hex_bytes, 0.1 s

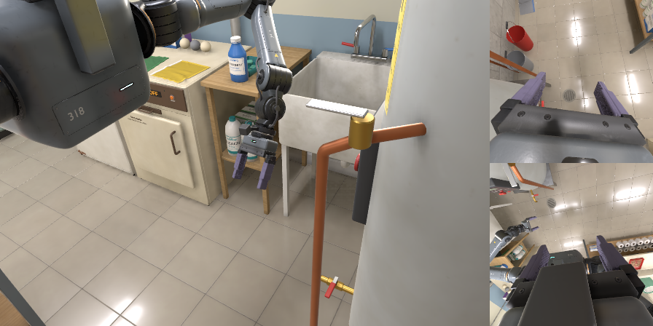R -162 -23 430, 0 100 0, -54 0 -84, 94. L -42 636 776, -34 79 -51, -68 17 71, 94. Base. Camera 1622, -5 60 80, 100 9 0

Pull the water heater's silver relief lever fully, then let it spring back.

8008008008008008000008008008008008008000007517CC800
